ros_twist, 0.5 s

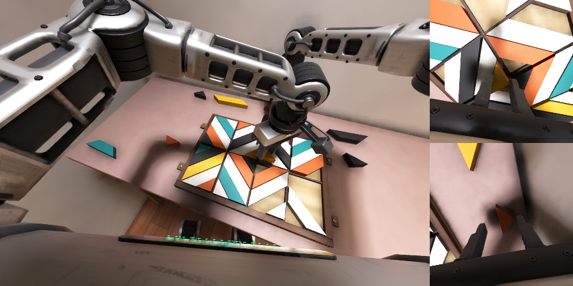R 580 -196 44, 0 0 -100, 94 -33 0, 54. L 335 -127 63, 0 0 -100, -48 88 0, 29. Base. Head 4 55. Camera 112 5 414, 57 4 -82, 7 -100 0

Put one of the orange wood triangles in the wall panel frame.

right_twist: {linear: {x: 0.002, y: 0.000, z: -0.012}, angular: {x: 0.00, y: 0.00, z: 0.00}}
right_gripper: {position: 0.058}
left_twist: {linear: {x: -0.001, y: 0.003, z: -0.004}, angular: {x: 0.00, y: 0.00, z: 0.00}}
left_gripper: {position: 0.000}
cmd_vel: {linear: {x: 0.000, y: 0.000}, angular: {z: 0.000}}
head: {pan: 0.00, tilt: 0.00}
